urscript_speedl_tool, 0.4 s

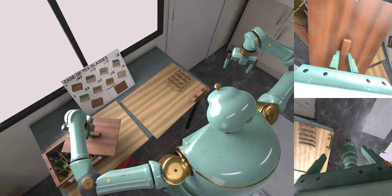R 463 749 638, -1 100 1, 95 1 -32, 110. L -354 897 325, 1 100 1, 8 -1 100, 22. Base. Camera 1066, -4 85 52, 100 5 0

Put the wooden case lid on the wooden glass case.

speedl(in_tool([0.000, 0.000, 0.000, 0.00, 0.00, 0.00]), a=5) # right
rq_move(0) # right
speedl(in_tool([0.072, -0.067, 0.000, 0.01, 0.00, -0.69]), a=5) # left
rq_move(255) # left
set_base([0.000, 0.000, 0.000])
